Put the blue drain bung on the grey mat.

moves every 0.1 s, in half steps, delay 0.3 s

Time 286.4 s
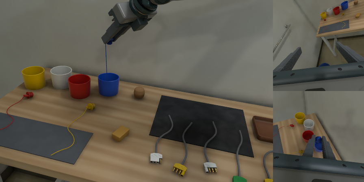C531 R480564438449570551571500571023e599507400 L422546275473552581593536508128e434569158

hold
hold
hold
hold
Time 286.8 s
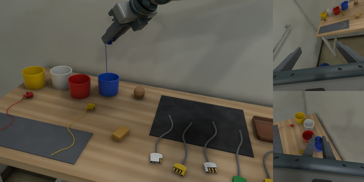C531 R480564438449570551571500571023e599507400 L422546275473552581593536508128e434569158

hold
hold
hold
hold
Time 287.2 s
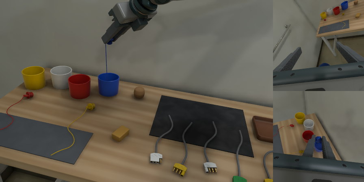C531 R480564438449570551571500571023e599507400 L422546275473552581593536508128e434569158

hold
hold
hold
hold
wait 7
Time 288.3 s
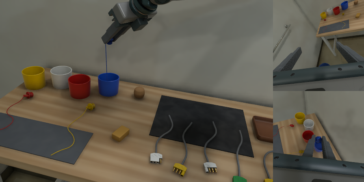C531 R480564438449570551571500571023e599507400 L422546275473552581593536508128e434569158

hold
hold
hold
hold
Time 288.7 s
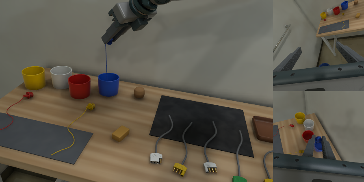C531 R480564438449570551571500571023e599507400 L422546275473552581593536508128e434569158

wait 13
R500498490500506500500
R499498484500512500500
R497498478500518500500
R496496475502522501500
R496496475502524501500
R498496476502526501500
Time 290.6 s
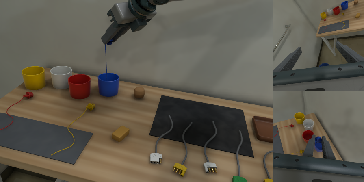C531 R480564436451570552573500568023e598508400 L422546275473552581593536508128e434569158

R498496476500526500500
R498498476500526500500
R498498476500526500500
R498498476500526500500
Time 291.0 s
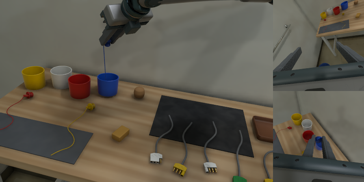C531 R479564433458569559582500558023e592511403 L422546275473552581593536509128e434569158

R498498476500524500500
R499498477501520498500
R500498480501516498500
R500498483500514500500
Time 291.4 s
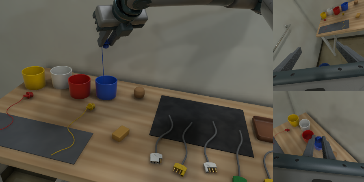C531 R478564429468569564590500544023e582518407 L422546275473552581593536508128e434569158

hold
hold
R501496496
hold
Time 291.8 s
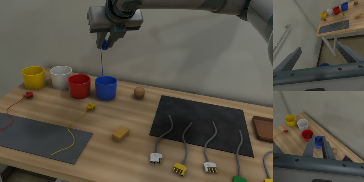C531 R478565427474570567593500537023e577522408 L422546275473552581593536508128e434569158

hold
hold
hold
hold
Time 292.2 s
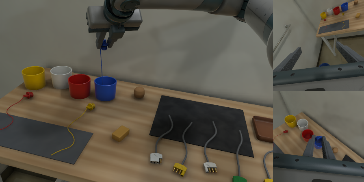C531 R478564426474570567593500536023e575523408 L422546275473552581593536508128e434569158

R502498494502506501500
R501498488500514500500
R501498486501522498500
R500498483501526498500
R500496483501526498500
R502496484502526501500
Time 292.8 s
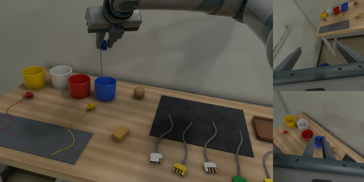C531 R478564426476569568594500533023e574524409 L422546275473552581593536508128e434569158

R502496484502524501500e442522502
R501498486500522500500e447510501
R498508483500518500500e454496501
R496518482500518500500e454480501
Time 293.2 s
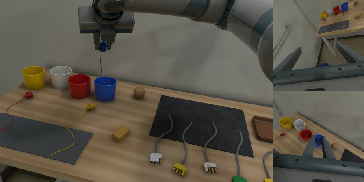C531 R478565423487569571598500518023e562531410 L422546275473552581593536508128e434569158

R494522478500516500500e457470501 Le500500500
R494518478500516500500e458460499 Le500502500
R495514476500514500500e457460498 Le500500500
R495512476500514500500e455458497 Le500498500
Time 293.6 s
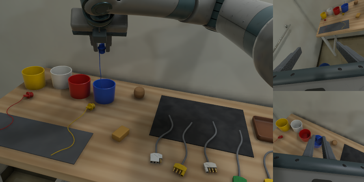C531 R477566421494569572600500508023e556530410 L422546275473552581593536509128e434569158

R493510472500514500500e450456493
R491508471500514500500e446460492
R494504478e462470494
hold
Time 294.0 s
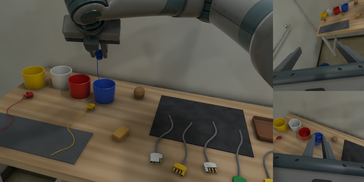C531 R476569418500569572600500500023e550524410 L422546275473552581593536509128e434569158

hold
hold
hold
hold
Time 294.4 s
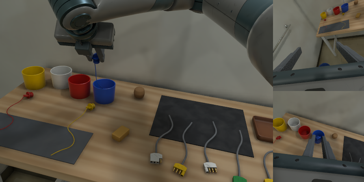C531 R474571414505569572600500494023e544518409 L422546274473552581593536509128e434569158

hold
hold
hold
hold
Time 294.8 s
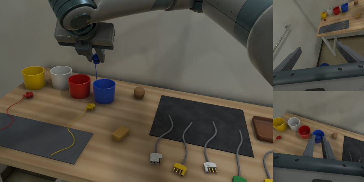C531 R474571414505569572600500493023e544518409 L422546275473552581593536508128e434569158

R501496498500502500500
hold
hold
hold
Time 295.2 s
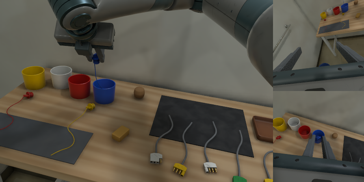C531 R474571414505569572600500494023e544518409 L422546275473552581593536508128e434569158

R502498497
hold
hold
hold
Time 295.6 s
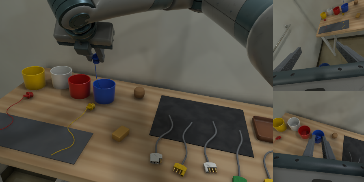C531 R474571414505569572600500493023e543518409 L422546275473552581593536508128e434569158

hold
hold
hold
hold
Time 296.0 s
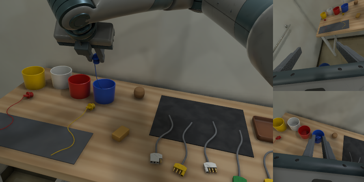C531 R474571414505569572600500493023e543518409 L422546275473552581593536508128e434569158

hold
hold
hold
hold
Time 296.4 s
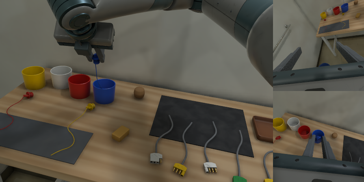C531 R474571414505569572600500493023e543518409 L422546275473552581593536508128e434569158

hold
hold
hold
hold
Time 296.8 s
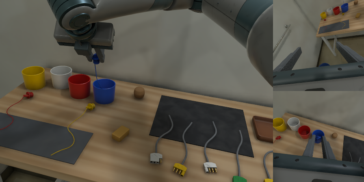C531 R474571414505569572600500493023e543518409 L422546275473552581593536508128e434569158

hold
hold
hold
hold
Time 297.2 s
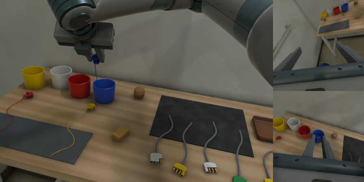C531 R474571414505569572600500493023e543518409 L422546275473552581593536508128e434569158

hold
hold
hold
hold
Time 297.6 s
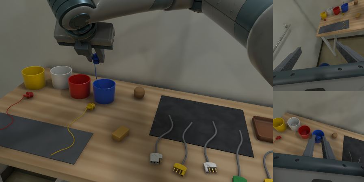C531 R474571414505569572600500493023e543518409 L422546275473552581593536508128e434569158

hold
hold
hold
hold
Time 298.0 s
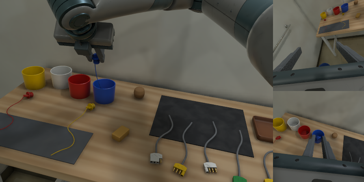C531 R474571414505569572600500493023e543518409 L422546275473552581593536508128e434569158

hold
hold
hold
hold
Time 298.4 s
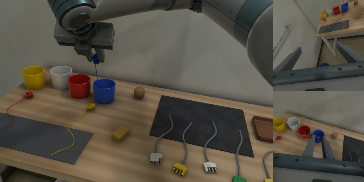C531 R474571414505569572600500493023e543518409 L422546275473552581593536508128e434569158

hold
hold
hold
hold
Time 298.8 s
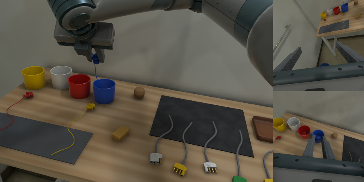C531 R474571414505569572600500493023e543518409 L422546275473552581593536508128e434569158

hold
hold
hold
hold
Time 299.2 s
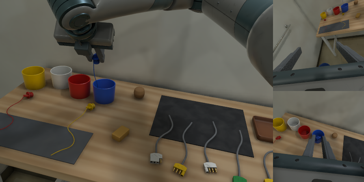C531 R474571414505569572600500493023e543518409 L422546275473552581593536508128e434569158

hold
hold
hold
hold
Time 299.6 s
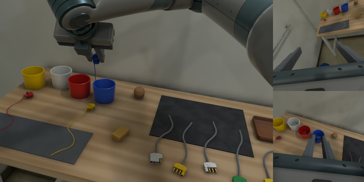C531 R474571414505569572600500493023e543518409 L422546275473552581593536508128e434569158

hold
hold
hold
hold
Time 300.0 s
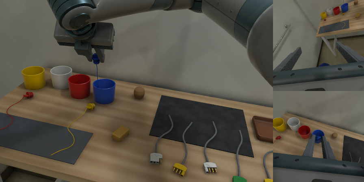C531 R474571414505569572600500493023e543518409 L422546275473552581593536508128e434569158

hold
hold
hold
hold
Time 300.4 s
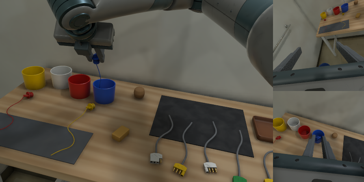C531 R474571414505569572600500493023e543518409 L422546275473552581593536508128e434569158

hold
hold
hold
hold
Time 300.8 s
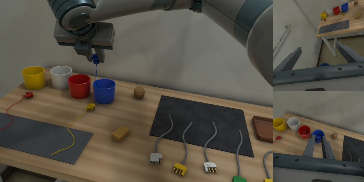C531 R474571414505569572600500493023e543518409 L422546275473552581593536508128e434569158

hold
hold
hold
hold
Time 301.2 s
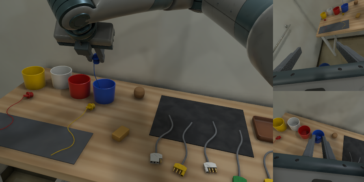C531 R474571414505569572600500493023e543518409 L422546275473552581593536508128e434569158

hold
hold
hold
hold
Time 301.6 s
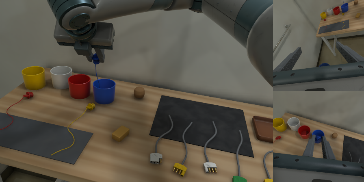C531 R474571414505569572600500493023e543518409 L422546275473552581593536508128e434569158

hold
hold
hold
hold
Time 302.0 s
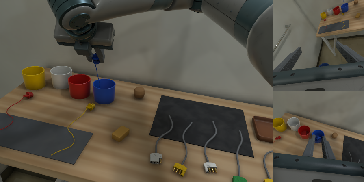C531 R474571414505569572600500493023e543518409 L422546275473552581593536508128e434569158

hold
hold
hold
hold
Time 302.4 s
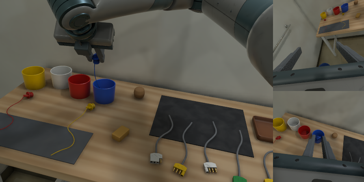C531 R474571414505569572600500493023e543518409 L422546275473552581593536508128e434569158

hold
hold
hold
hold
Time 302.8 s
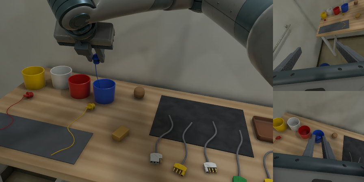C531 R474571414505569572600500493023e543518409 L422546275473552581593536508128e434569158

hold
hold
hold
hold
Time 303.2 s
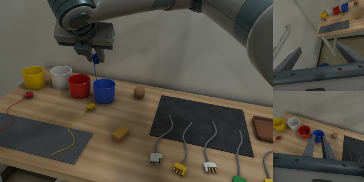C531 R474571414505569572600500493023e544518409 L422546275473552581593536508128e434569158

hold
hold
hold
hold
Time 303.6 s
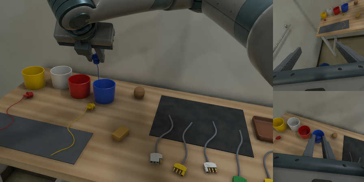C531 R474571414505569572600500493023e543518409 L422546275473552581593536508128e434569158

hold
hold
hold
hold
